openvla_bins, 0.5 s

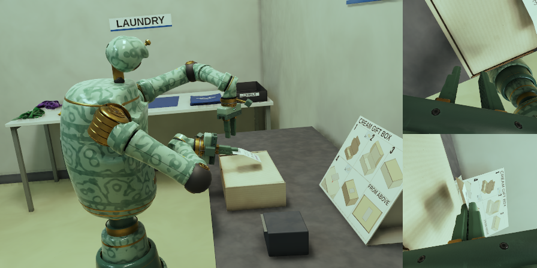R 126 64 1483, 99 9 4, 10 -96 -27, 0. L 121 -1 1623, 7 96 27, -62 25 -74, 30. Base. Camera 638, -8 -96 -27

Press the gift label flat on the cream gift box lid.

128 128 128 128 128 128 0 168 132 93 124 75 112 70 128 128 128
